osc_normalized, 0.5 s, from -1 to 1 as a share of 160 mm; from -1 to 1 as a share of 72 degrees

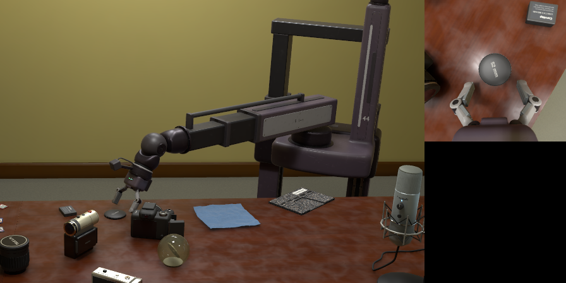R 754 -413 16, 46 -27 -85, -51 -86 0, 70. Camera 2344 287 767, -92 -26 -30, -29 96 6

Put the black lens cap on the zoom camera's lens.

[0.046, -0.034, -0.019, 0.010, 0.017, 0.000, -1.00]
